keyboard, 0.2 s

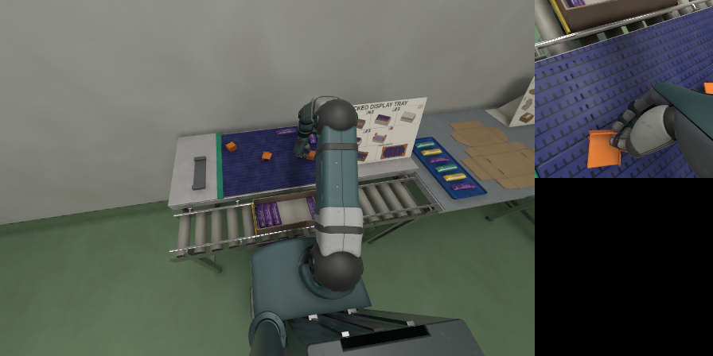R 209 717 637, 51 83 23, -68 55 -48, 1, tips 15 38 124, 21 55 125, 5 53 124. Base. Head -7 56. Camera 1610, 0 83 56, 100 0 0

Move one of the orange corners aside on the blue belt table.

> d1 f1 z12 thumb 0 -6 0 index 0 5 0 middle 0 8 1
